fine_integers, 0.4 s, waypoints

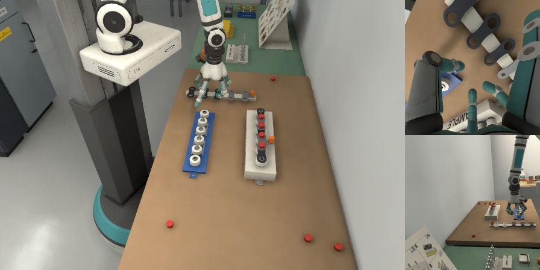R 311 214 917, 0 -1 -100, 96 28 -1, 47, tips 0 -37 139, 112 -37 129, 17 23 133, -17 23 133, -113 -37 129. Base. Camera 805 -648 1620, -39 61 -69, 85 53 0
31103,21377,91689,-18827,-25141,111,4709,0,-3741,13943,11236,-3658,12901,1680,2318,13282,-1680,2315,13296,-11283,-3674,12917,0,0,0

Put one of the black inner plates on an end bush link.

30613,24034,91036,-18771,-25155,103,3735,0,-2976,13523,11241,-3669,12892,1507,2102,13246,-1499,2092,13251,-11243,-3614,12945,-22,-35,-1
